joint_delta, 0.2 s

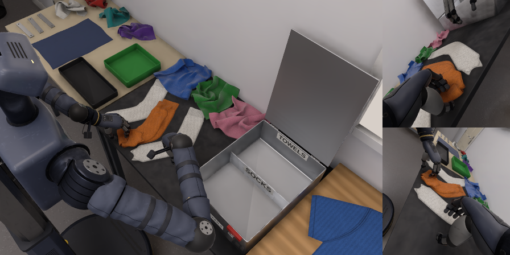R joints 43 52 -66 117 66 -53 -11, 423 -112 904, 0 0 -100, 36 93 0, 53, tips 15 13 124, 21 81 125, 4 81 125, -12 81 122, -27 82 109. L joints 25 60 -79 128 -6 -47 66, 358 150 823, 12 -7 -99, -87 47 -14, 30, tips 15 -24 125, 21 -69 125, 4 -69 125, -12 -70 122, -28 -71 109. Torso joints 763. Base. Camera -26 -738 2062, 41 46 -79, 73 -68 -1

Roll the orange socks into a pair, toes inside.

R500499500499501500500499t500500500i500500500m500499500r500500499l500499500 L495496500491494505503499t500500500m500500500r500500500l500500500 B500500500
